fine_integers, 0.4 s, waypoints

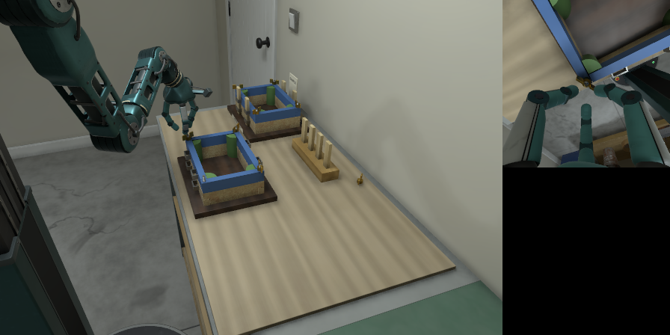R 329 367 157, 0 0 -100, -85 -53 0, 29, tips 0 -23 152, 20 12 153, -20 11 152. Base. Camera 202 -697 709, 26 79 -56, 95 -32 -2
32943,36696,15716,27427,-15294,6,2939,0,-2298,15211,2011,1161,15273,-1974,1140,15211,0,0,0

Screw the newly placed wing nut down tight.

32882,36644,13128,27329,-15423,-6,2961,0,-2309,15212,2045,1176,15198,-1983,1198,15223,1,0,-1
